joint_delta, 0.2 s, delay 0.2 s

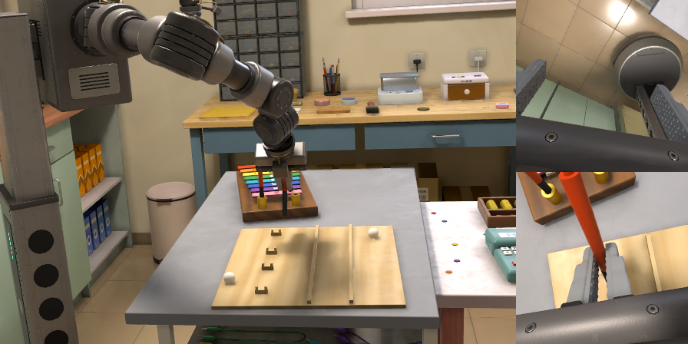R joints 79 90 -110 113 -33 9 -127, 383 -450 928, 31 48 -82, 83 -55 0, 10. L joints 129 38 -124 110 -72 25 136, 498 308 1156, 0 0 -100, -34 -94 0, 110. Torso joints 815. Base. Camera -386 -1871 1413, 43 86 -27, 89 -46 -7

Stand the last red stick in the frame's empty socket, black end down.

R442447485484719562535490 B500500500
